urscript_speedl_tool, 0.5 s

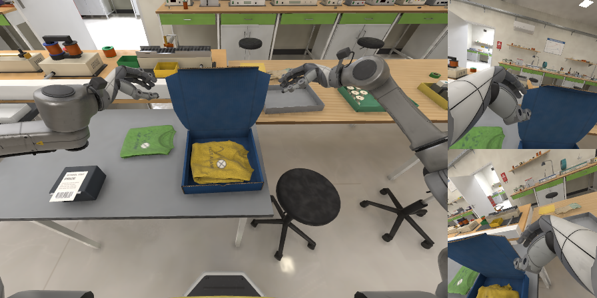R 215 323 583, -82 56 6, 8 0 100, 36, tips 14 25 134, 25 77 135, 7 77 135, -11 78 132. L -219 286 497, 68 56 47, 33 34 -88, 35, tips 15 -26 134, 25 -78 136, 6 -76 135, -11 -77 131. Base. Head 0 49. Camera 624, 0 75 66, 100 0 0

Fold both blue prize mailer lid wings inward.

speedl(in_tool([0.018, 0.009, -0.008, -0.11, 0.17, 0.08]), a=5) # right
rq_move(168) # right
set_thumb([-0.001, -0.006, -0.001]) # right
set_index([0.000, 0.000, 0.000]) # right
set_middle([0.000, -0.002, 0.000]) # right
set_ring([0.000, 0.000, 0.000]) # right
speedl(in_tool([-0.050, -0.065, 0.009, -0.29, 0.29, -0.40]), a=5) # left
rq_move(168) # left
set_thumb([0.000, 0.004, 0.002]) # left
set_index([0.000, -0.001, 0.001]) # left
set_middle([0.000, -0.001, 0.002]) # left
set_ring([0.000, 0.000, 0.000]) # left
set_base([0.000, 0.000, 0.000])
set_head([0.00, 0.00])
